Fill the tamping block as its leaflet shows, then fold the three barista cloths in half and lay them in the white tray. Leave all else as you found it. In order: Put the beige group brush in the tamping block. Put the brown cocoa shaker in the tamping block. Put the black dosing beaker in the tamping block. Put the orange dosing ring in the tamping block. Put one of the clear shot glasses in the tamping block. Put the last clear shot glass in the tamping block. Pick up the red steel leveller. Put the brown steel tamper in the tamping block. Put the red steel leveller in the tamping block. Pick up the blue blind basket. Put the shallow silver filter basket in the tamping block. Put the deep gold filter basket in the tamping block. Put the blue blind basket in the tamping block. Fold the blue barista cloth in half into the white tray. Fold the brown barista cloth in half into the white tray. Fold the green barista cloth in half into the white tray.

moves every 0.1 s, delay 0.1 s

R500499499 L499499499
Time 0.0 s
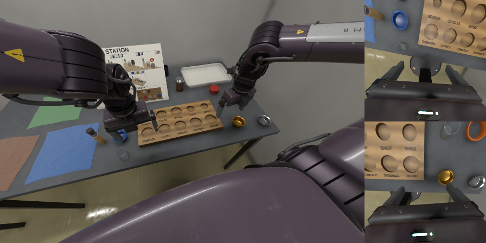C554 R554604340500600500593500536110e609515293 L464593305500600500593500536110e430481245

L497500499500499500500
L493500500500496500495e493503503
R499499498 L488500501500493500500e486506505
L484500502500491500495e482508505
L479500503501488500500e477510505
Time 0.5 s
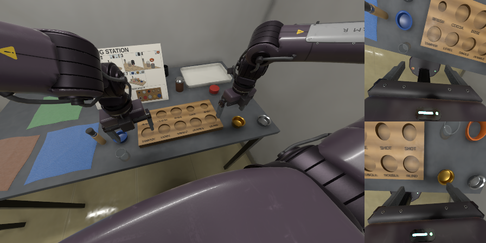C554 R554604340500600500593500536110e609515293 L458593306500600500588500547100e424483246

L474500504501485500494e473513505
L472501505500483500500e472516506
L471501505500483500495e475516505
L471500505500483500500e481512501
L471500505500482501495e482513501
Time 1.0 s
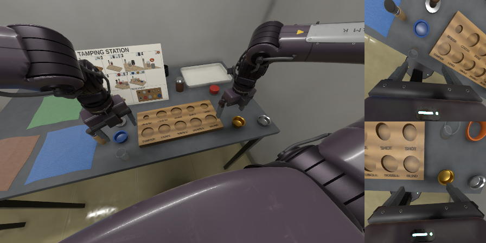C555 R554605340500600500593500536110e609515293 L444593309501600500571500570089e410491246

L471501505500482501500e482514502
L471501505500483500495e481515501
L471501505500483500500e483514501
L471501505500483500494e486513500
L471500505501483501500e485515501
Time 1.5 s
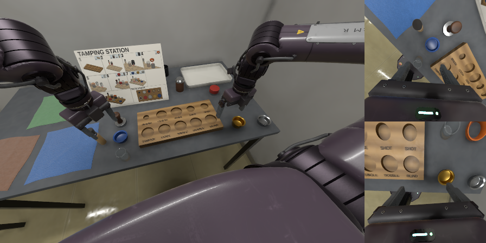C554 R554604340500600500593500536110e609515293 L428594313501600500543500590073e400499246

L472500505501483501495e484517502
L471501505500483500500
L471501505500483500495
L473502505500483501500
L477504504500484501500
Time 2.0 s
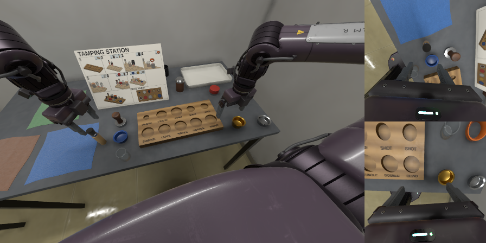C554 R554605340500600500593500536110e609515293 L411595316500600500508500600063e394505245

L482510502500488500500
L486517501500493500500
L491518501501497500500
L497514500501499500500
L500508498e497508504
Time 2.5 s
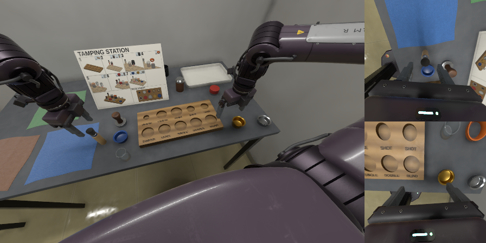C555 R554605339500600500593500536110e610515293 L406604317500600500498500600063e391509247

hold
L500500499
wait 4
L500499498
hold
hold
L499500498500500500497
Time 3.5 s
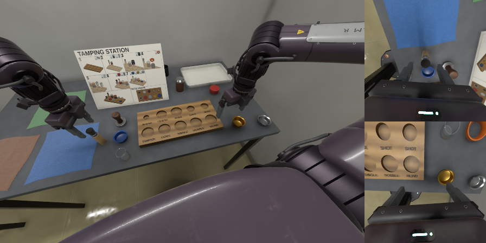C554 R554604340500600500593500536110e609515293 L406604317500600500498500600063e390511247

L499504499
L500510499e497509505
L500517499e495513506
L499521499e494515506
L499524499500500500494e495516508
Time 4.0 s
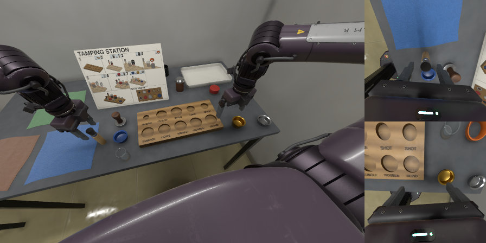C554 R554604340500600500593500536110e609515293 L405611317500600500498500600060e388515249

L499526498500500500491e495518508
L500524499e496517507
L500521499e496516506
L500515499
L500509499
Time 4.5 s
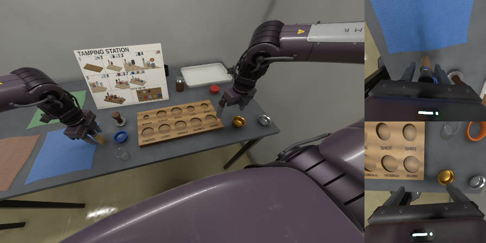C555 R554604339500600500593500536110e610515293 L405623317500600500498500600051e386524251

L500504499
hold
hold
L500500499500500500497
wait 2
L500499498
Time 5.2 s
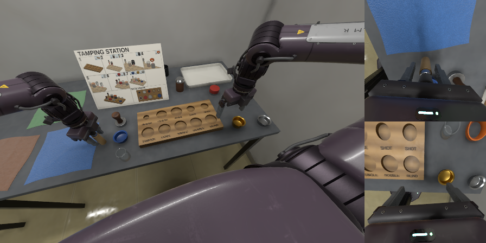C555 R554604339500600500593500536110e609515293 L405625317500600500498500600048e386524252

L500499498500500500497
hold
L500499499500500500497
hold
L500499499501500500497
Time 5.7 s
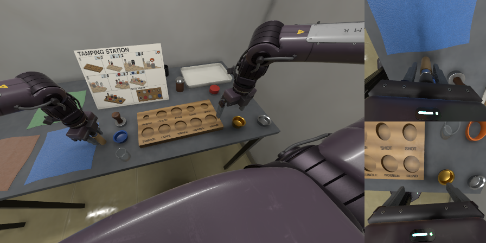C555 R554604339500600500593500536110e609515293 L405624317500600499498501600042e386524252

hold
L499500499500500500497
hold
L500500499500500500497
hold
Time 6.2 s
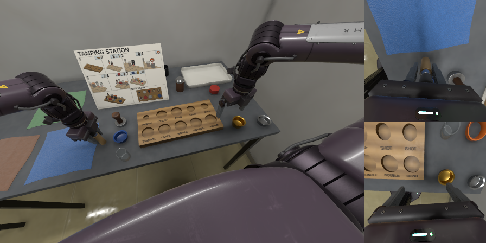C555 R554604339500600500593500536110e609515293 L405625317500600500498500600033e386524252

L500499499500500500497
hold
L500499499500500500497
hold
L500500499500500500497
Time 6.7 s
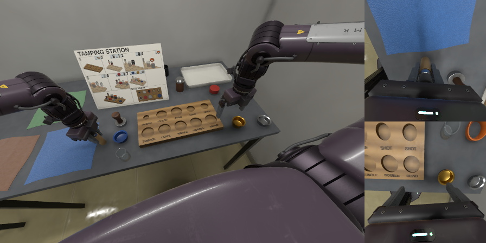C554 R554604339500600500593500536110e609515293 L405624317500600500498500600028e386524252

hold
L500500498500500500497
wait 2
L500493499
L500486499
L500478499
L502472500
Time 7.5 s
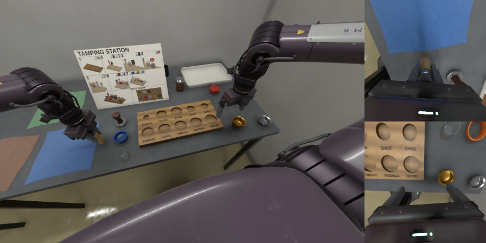C555 R554604339500600500593500536110e610515293 L405619317500600500498500600027e386522250

L510467505500501500500
L519468511500502500500
L529479519500503500500
L536491524500504500500
L539497526500504500500
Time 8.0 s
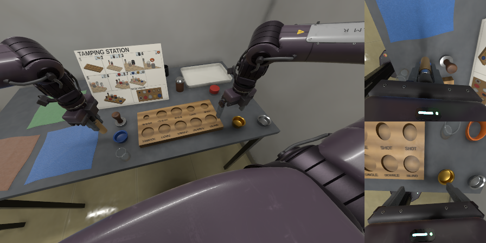C554 R554604340500600500593500536110e609515293 L417606326500600500503500600027e393516258

L539499526500504499500
L538499525501504499500
L538499525501504500500
L539499525501504500500
L538500525500504500500
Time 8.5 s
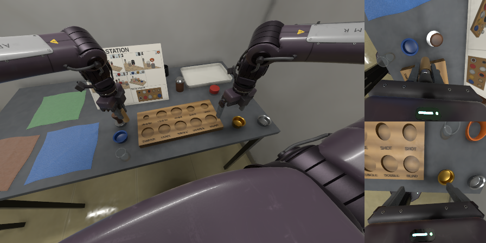C555 R554604339500600500593500536110e609515293 L439606341500600500510500599027e410517274

L534502522500504500500
L529506518501503500500
L519512512501502499500
L510517506
L504516502
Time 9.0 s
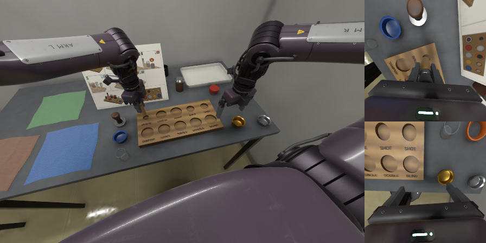C555 R554604339500600500593500536110e609515293 L453611350500600500515500599027e423522283

L501511500
L499505499
L499501498
hold
hold
hold
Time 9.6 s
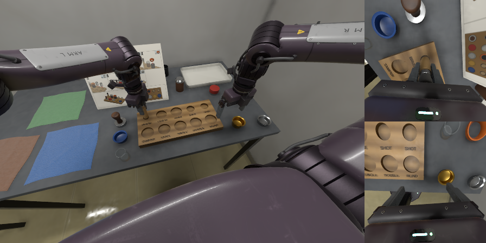C555 R554604339500600500593500536110e609515293 L453615350501600500515500599027e423524283

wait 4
L499502498
L499506498
L499508499
L499507499
L500507498
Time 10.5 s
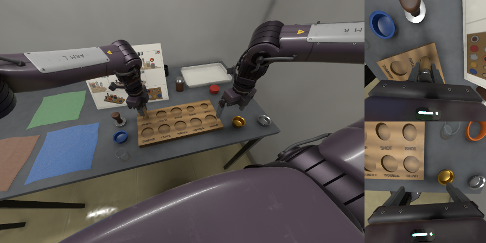C555 R554604339500600500593500536110e609515293 L453618350501600500515500599027e423526284

L500506498
hold
L499500499
hold
hold
L499500498500500500520
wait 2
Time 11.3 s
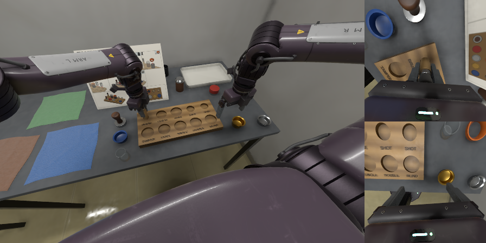C555 R554604339500600500593500536110e609515293 L453619350501600500515500599027e423526284

hold
hold
L500499499
hold
hold
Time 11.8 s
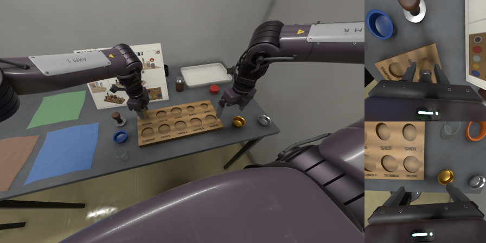C555 R554604339500600500593500536110e609515293 L453620350501600500515500599047e423527284

hold
L499493498
L500485498
L500476499
L499469498
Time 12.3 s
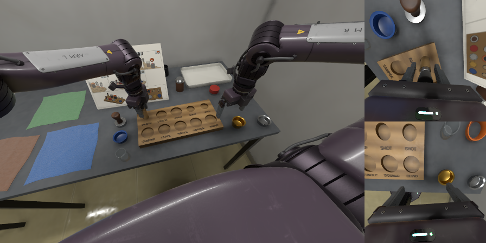C555 R554604339500600500593500536110e609515293 L453614350501600500515500599047e423523283

L499460498e508478493
L498456495500500500504e510470489
L491462483500499500500e496472483
L484473470500498500507
L478485461500497500500
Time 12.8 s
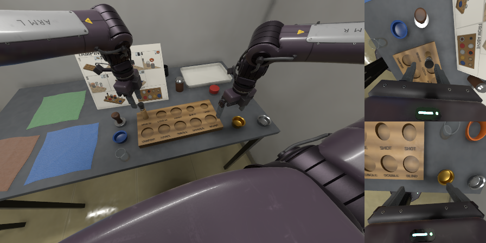C555 R554604339500600500593500536110e609515293 L449594343500600500514500599047e419509274

L475493456500496500511
L475497455500496500500
L476497456500496500504e472489466
L477496456499496500500e477489464
L477496455499496500504e475496464
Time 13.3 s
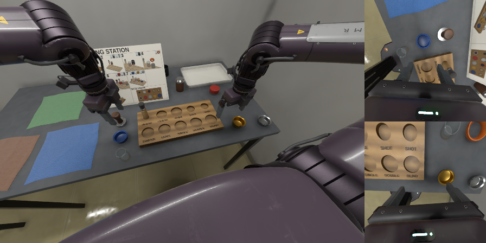C555 R554604339500600500593500536110e609515293 L437591320500600501506499600062e401504255

L476497456499496500500
L477497459500496500500
L481498465500497500500
L485498472499497501503
L489498481
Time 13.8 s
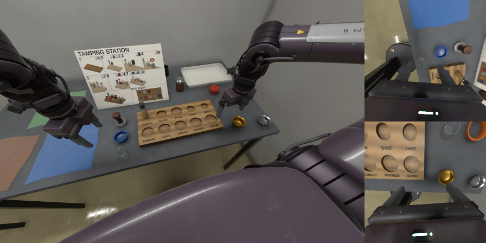C554 R554604340500600500593500536110e610515294 L426590300500600501500499600069e389506236

L493499488499499500500
L497499493
hold
hold
L500500499
hold
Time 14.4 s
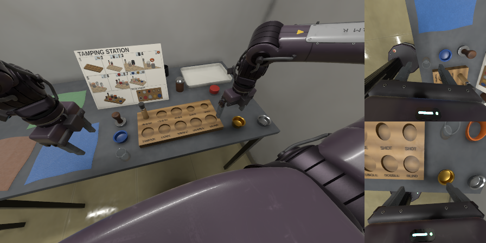C554 R554605340500600500593500536110e609515293 L424590296500600500499500600069e387507233

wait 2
R501499499
R502499500500501501500
R503499500501502502500
R503499500501502502500
R504499500500503502500e503501496
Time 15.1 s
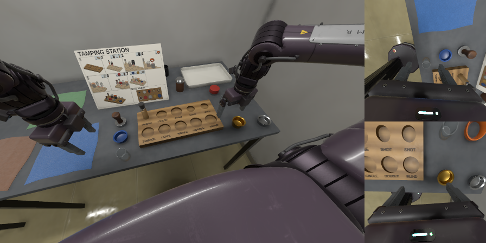C554 R556604340497600501594503533110e611517292 L424590296500600500499500600069e387507233

R505498501500504503500e504502494
R505499502501504504500e507506493
R505500502501504505500e507509494
R504500501500504505500e508511494
R503501501500504506500e508513494
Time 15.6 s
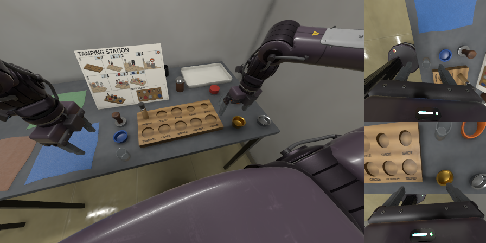C554 R558604342489599501596510527110e616522288 L424590296500600500499500600069e387507233

R501502501500504507500
R499502501500503507500
R497503501500502508500
R494504501500502508500e508522497
R490505500499501509500e506526501
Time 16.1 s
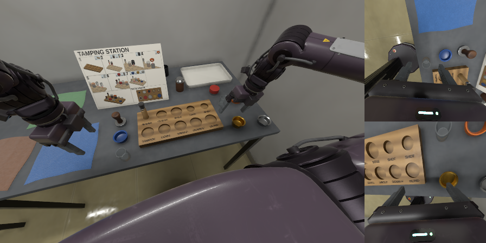C554 R557606343475597502595524521110e621532284 L424590297500600500499500600069e387507233

R486505500499500509500e504526503
R483505501499499509500e503527505
R479504501499498509500e500528509
R475503500500496508500e498526512
R472503500500495508500e495526514
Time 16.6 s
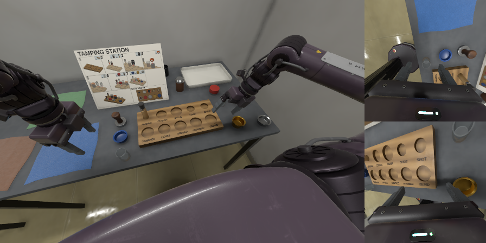C554 R546609345458591499588541524110e621545287 L424590297500600500499500600069e387507233

R469501500500494508500e492524517 Le500500501
R467499500500493507500e491520520
R465497500501491506500e487517523
R465497499501490504500e484513526
R465496499502490503500e483508525
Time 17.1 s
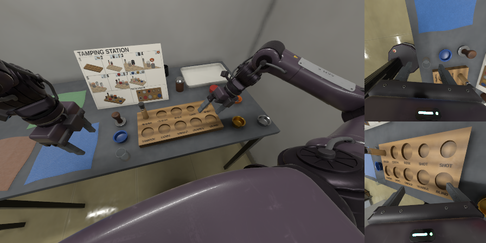C554 R528609345449585491578551536110e615555298 L424590296500600500499500600069e387507233

R466493499503490502500e482502525
R469493497504489501500e481499526
R471493498504489500500e480496524
R474492498504489498500e478493524
R477491499505489497500e478488523
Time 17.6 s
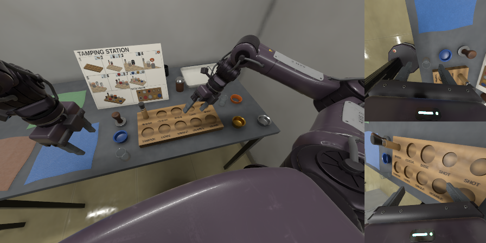C554 R511606345451586486568548555110e605554311 L424590296500600500499500600069e387507233

R481492500506490496500e480483519
R484492501507491495500e480479516
R487492502507492494500e480479515
R491492503507493493500e480479513
R494492505507493493500e482477510
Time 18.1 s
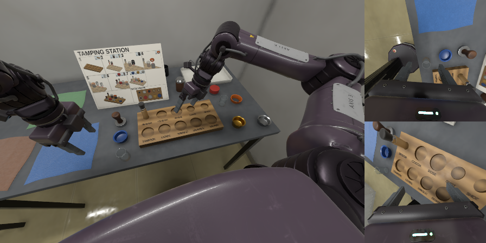C554 R503602346462592490561533572110e595543319 L424590296500600500499500600069e387507233

R496491506507494493500e484475507
R498491507507495493500e485476505
R501491508507496493500e485479504
R502491508507497493500e487480502
R503491508507497494500e488479500
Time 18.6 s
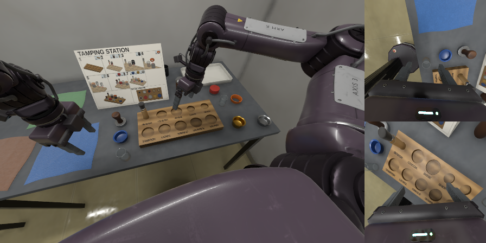C554 R502597351475597499558515580110e587530322 L424590296500600500499500600069e387507232

R504491508506498495500e490482499
R504492507505499495500e491484499
R504493506504499496500e491488500
R504493505504499497500e492491500
R504495503503500497500e494492499
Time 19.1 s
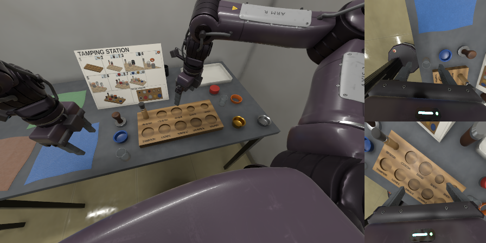C554 R505593355484598508556502583110e584522320 L424590296500600500499500600069e387507233

R503497502502500498500e495494500
R501497501
hold
hold
hold
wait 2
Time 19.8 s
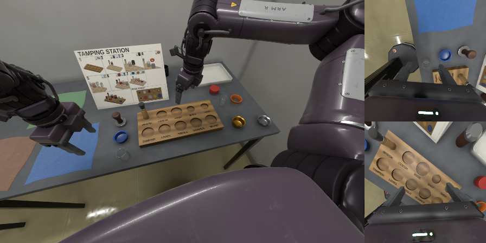C554 R505593356485598510556500583110e583520320 L424590296500600500499500600069e387507233

R501499498
hold
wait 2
B503498500
B509493500
B518486500
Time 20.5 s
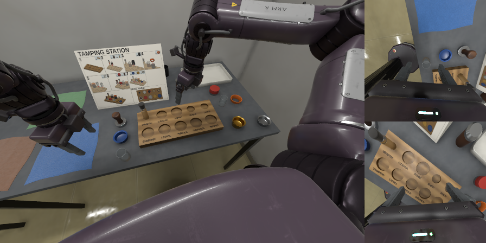C554 R505592356485598510556500583110e584521322 L424590297500600500499500600069e388508234

B528479500
B535474500
B540470500
R501499498 B544466501
B546465501
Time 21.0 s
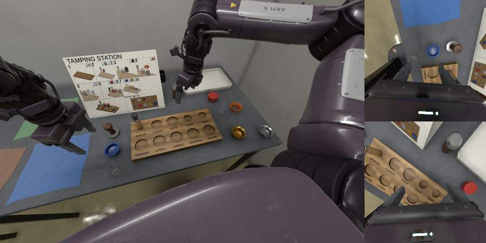C554 R505593356485598509556500583110e584521324 L424590297500600500499500600069e388507236

B546466500
B544468500
B539470501
B533474501
L500499496501500500500 B526480500
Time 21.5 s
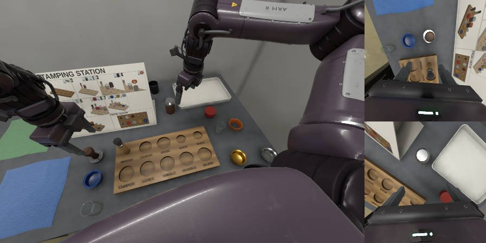C555 R505593355485598509556501583110e584520321 L424590296500600500499500600069e388507233

B518487500
B509493500
hold
hold
hold
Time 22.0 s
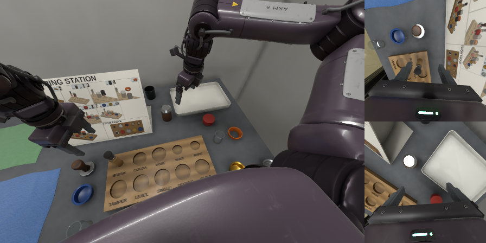C555 R505592355485598510556500583110e583520319 L424590296500600500499500600069e387508231

hold
hold
hold
hold
hold
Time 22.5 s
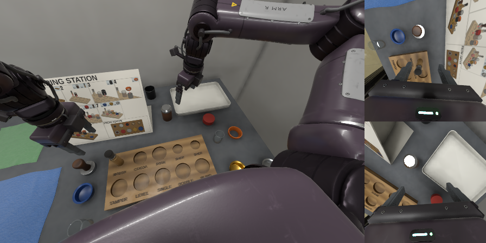C555 R505593355485598509556500583110e583520320 L424590296500600500499500600069e387508232

R495501498500499500495e493495501
R488505499500499500486e486490502
R480508499500498500500e479487503
R474510498500497500472e474490505
R469513498501496500500e470498509 L500500499
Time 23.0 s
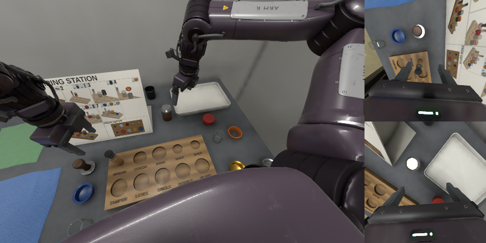C554 R498596355485599509554501584110e575516321 L424590296500600500499500600069e387508232

R467516498501496500466e468504511
R472520499500497500500e471507510
R478522500500498501500
R486525500
R492526501
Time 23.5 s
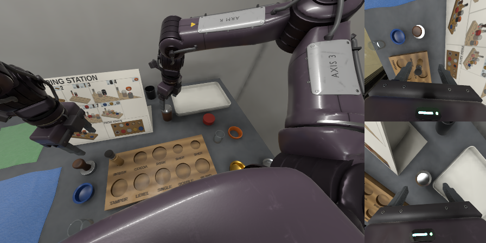C555 R483606355485599508549500587077e562520326 L424590296500600500499500600069e387508232

R495527501
R497527502
R497526502
R497524501e490510504
R498518500
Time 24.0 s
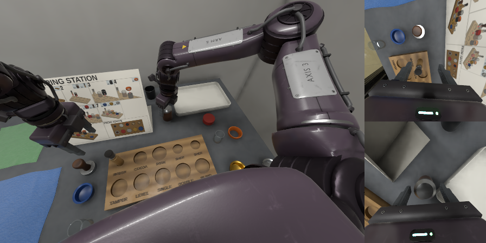C555 R480622356485598508549500587076e557527329 L424590296500600500499500600069e387508232

R499511500
R500505500
R501501499
hold
hold
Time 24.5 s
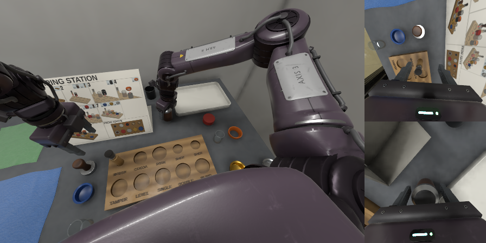C555 R480626357485598508549500587076e556529330 L424590296500600500499500600069e387508232

hold
hold
R501499500
hold
R501499500
hold
hold
R501499499500499500496
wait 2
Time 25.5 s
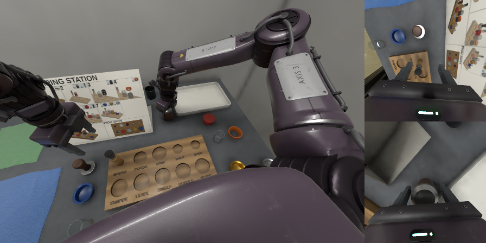C555 R480626357485598508548500588076e556528330 L424590296500600500499500600069e387508232

hold
hold
R500500499500500500496
hold
R501499499500500500496
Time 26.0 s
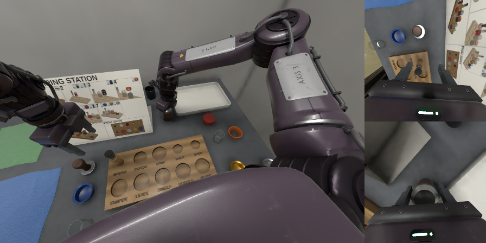C555 R480626357485598508548500588068e556529330 L424590296500600500499500600069e387508232

hold
R501499499501500500496
hold
R501499499500500500496
hold
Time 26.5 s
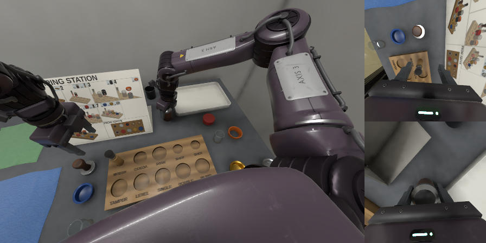C555 R480626357485598509548500588056e556528330 L424590296500600500499500600069e387508232

R501499500500500500496
hold
hold
R500500499500500500496
hold
hold
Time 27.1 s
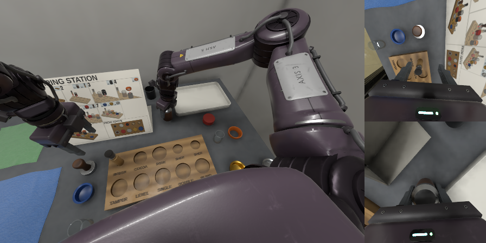C554 R480626357485598509548500587054e556528330 L424590296500600500499500600069e387508232

R501494499 L498500498
R501487499 L496500497
R501478499 L494501496
R502471496 L492501495
R502468487 L490501494
